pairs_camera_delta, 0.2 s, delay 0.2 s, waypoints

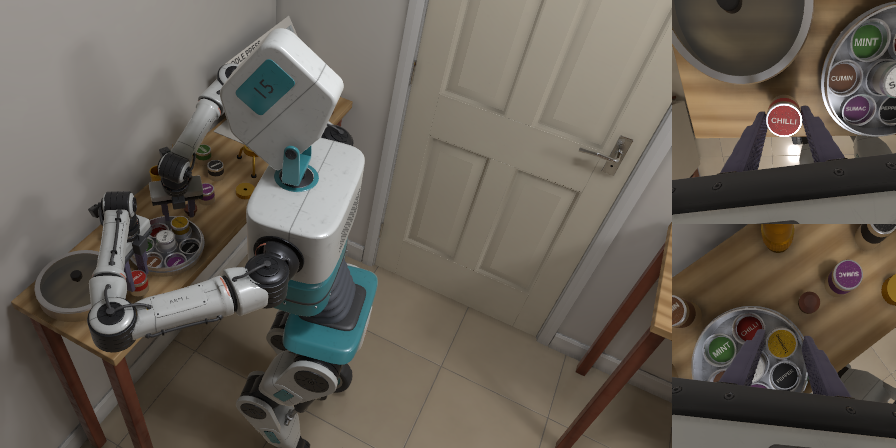R -436 -28 1675, -19 41 89, 95 -16 27, 54. L -504 136 1520, -9 69 72, 35 -66 67, 49. Base. Camera 1305, 9 -69 -72

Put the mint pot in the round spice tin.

R: position x=+5 y=-76 z=+34 rotation rx=-3.0 ry=-5.1 rz=-7.3 grip=+16 | L: position x=+4 y=-81 z=+10 rotation rx=+0.0 ry=+0.2 rz=+0.2 grip=-6 | base forward=+0 left=+0 turn_left=-0.1
